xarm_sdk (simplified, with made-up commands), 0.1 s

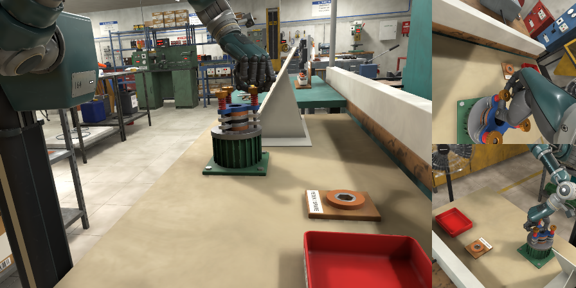R 530 -64 168, 0 0 -100, 70 -71 0, 10, tips 18 28 106, 18 64 107, 6 43 66, -10 40 59, -21 40 53. Base. Camera 484 -772 264, -6 96 -28, 100 5 -7
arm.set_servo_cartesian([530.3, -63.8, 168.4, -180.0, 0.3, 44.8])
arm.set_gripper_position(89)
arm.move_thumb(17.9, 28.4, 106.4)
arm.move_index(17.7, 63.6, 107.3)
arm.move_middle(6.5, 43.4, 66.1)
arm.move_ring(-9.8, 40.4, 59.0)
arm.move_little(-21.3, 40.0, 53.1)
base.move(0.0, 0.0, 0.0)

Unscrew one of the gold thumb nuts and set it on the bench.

arm.set_servo_cartesian([531.5, -65.8, 168.1, -179.9, 0.2, 72.8])
arm.set_gripper_position(0)
arm.move_thumb(17.9, 33.4, 104.4)
arm.move_index(18.7, 58.6, 105.3)
arm.move_middle(6.5, 43.4, 63.1)
arm.move_ring(-9.9, 41.3, 57.6)
arm.move_little(-21.3, 41.0, 51.1)
base.move(0.1, 0.0, 0.0)
